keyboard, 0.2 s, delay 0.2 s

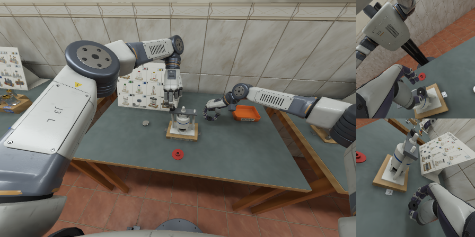R 182 474 484, 0 100 0, -87 0 49, 20, tips 16 30 124, 24 66 125, 6 63 125, -10 43 56, -22 42 51. L -39 329 443, 0 100 0, 0 0 100, 36, tips 15 -21 124, 23 -72 125, 6 -72 125, -10 -40 66, -21 -39 60. Base. Head 3 45. Camera 541, 0 70 71, 100 0 0

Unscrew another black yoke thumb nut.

R> d1 f12 q1 x15 L> f10 x11 index 0 1 0 middle 0 1 0
